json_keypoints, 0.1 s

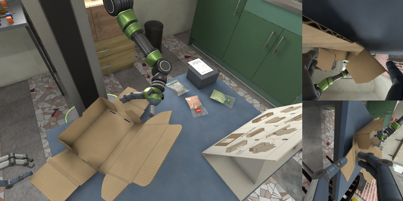R 500 -303 74, 4 85 -52, -26 51 82, 25, tips 0 -22 146, 12 20 146, -12 20 146. L 463 89 47, 7 -90 -44, 100 7 2, 126, tips 0 87 136, 12 -88 137, -12 -88 137. Base. Camera 852 -83 640, -53 36 -77, 53 85 3
{"right": {"points": [495.0, -405.7, 135.8, 505.8, -314.4, 55.5, 494.2, -291.7, 92.0], "thumb": [0.0, -21.5, 145.6], "index": [11.5, 20.3, 146.5], "middle": [-11.5, 20.0, 146.4]}, "left": {"points": [454.7, 196.2, 99.9, 535.7, 93.6, 48.4, 390.0, 83.8, 45.9], "thumb": [0.0, 87.2, 136.5], "index": [11.5, -87.9, 137.2], "middle": [-11.5, -88.3, 136.9]}, "base": [0.0, 0.0, 0.000]}

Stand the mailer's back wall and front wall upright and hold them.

{"right": {"points": [483.2, -402.5, 181.4, 496.2, -312.5, 99.8, 485.6, -288.5, 137.5], "thumb": [0.0, -22.1, 145.6], "index": [11.5, 20.7, 146.5], "middle": [-11.5, 19.8, 146.5]}, "left": {"points": [454.3, 196.4, 100.1, 535.4, 93.8, 48.8, 389.7, 83.9, 46.0], "thumb": [0.0, 87.8, 136.4], "index": [11.5, -87.4, 137.7], "middle": [-11.5, -88.4, 137.0]}}
